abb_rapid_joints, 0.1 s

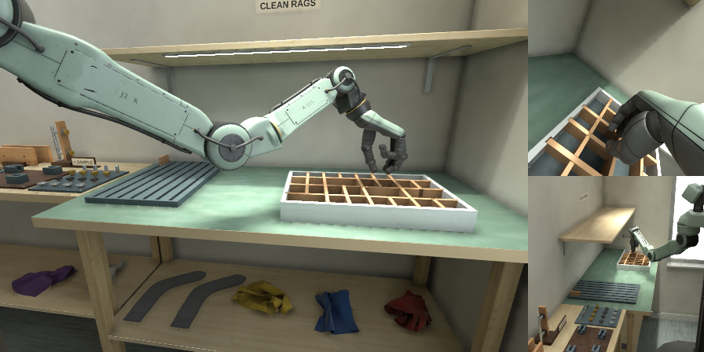R joints 50 52 66 -22 -85 32, 532 -643 101, 1 -5 -100, 6 -100 5, 16, tips 20 38 148, 30 73 150, 8 73 150, -13 49 79. Torso joints 500. Base. Camera -255 -464 295, 94 19 -28, 19 -98 -2
MoveAbsJ [50.3,52.3,66.0,-22.1,-84.8,31.8], vmax, fine, tool0;
g_MoveTo 15.8;
Set_thumb [20.0,38.3,148.5];
Set_index [30.3,73.2,150.0];
Set_middle [8.1,73.3,150.2];
Set_ring [-13.3,48.6,79.2];
Set_torso [499.6];
Set_base [0.0,0.0,0.0];

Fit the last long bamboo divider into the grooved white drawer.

MoveAbsJ [49.7,51.9,66.6,-21.6,-84.7,30.9], vmax, fine, tool0;
Set_thumb [20.0,38.4,148.5];
Set_index [30.2,73.3,149.9];
Set_middle [8.0,73.4,150.1];
Set_ring [-13.3,48.6,79.4];
